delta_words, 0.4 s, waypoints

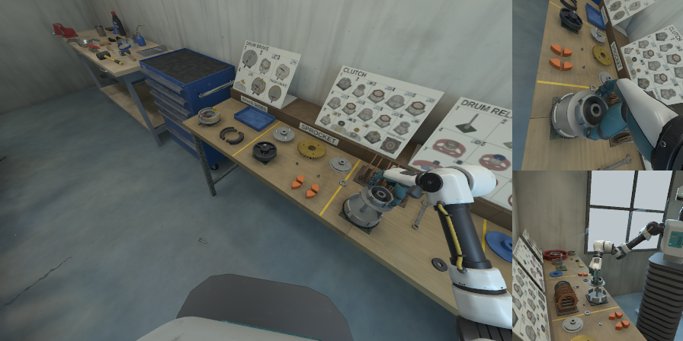R 431 526 350, 0 100 0, -30 1 95, 74, tips 15 3 125, 24 92 125, 6 92 125, -10 42 56, -22 42 51. Base. Camera 678, 0 76 66, 100 0 0

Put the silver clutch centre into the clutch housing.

R right 10 down 1 near 6 tipaway 0 close 15t500522499i499489500m500488499r500499501l500500500 B501510509
